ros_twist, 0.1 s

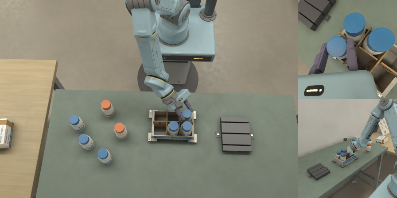R 548 39 99, 58 58 -56, 71 -71 0, 39. Camera 941 -65 1194, -39 -3 -92, -4 100 -2

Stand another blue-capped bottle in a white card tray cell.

twist: {linear: {x: 0.000, y: 0.000, z: 0.000}, angular: {x: 0.00, y: 0.00, z: 0.00}}
gripper: {position: 0.054}
